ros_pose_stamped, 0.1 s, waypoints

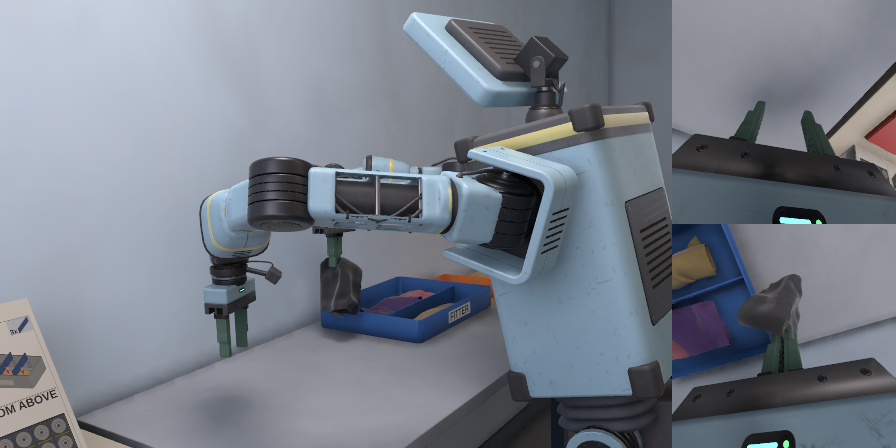R 621 -105 195, -1 6 -100, 6 100 6, 3. L 499 370 133, 0 0 -100, -28 96 0, 51. Base. Camera -451 1272 534, 60 -78 -14, -79 -60 -5
right_pose: {position: {x: 0.6205, y: -0.1050, z: 0.1948}, orientation: {x: -0.028, y: -0.999, z: -0.030, w: 0.004}}
right_gripper: {position: 0.0032}
left_pose: {position: {x: 0.4987, y: 0.3696, z: 0.1334}, orientation: {x: -0.142, y: 0.990, z: 0.001, w: 0.002}}
left_gripper: {position: 0.0512}
base: {forward: 0.0000, left: 0.0000, turn_left: 0.000}

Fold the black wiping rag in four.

right_pose: {position: {x: 0.6215, y: -0.0934, z: 0.1858}, orientation: {x: -0.033, y: -0.999, z: -0.038, w: 0.007}}
right_gripper: {position: 0.0045}
left_pose: {position: {x: 0.4985, y: 0.3687, z: 0.1333}, orientation: {x: -0.143, y: 0.990, z: 0.001, w: 0.002}}
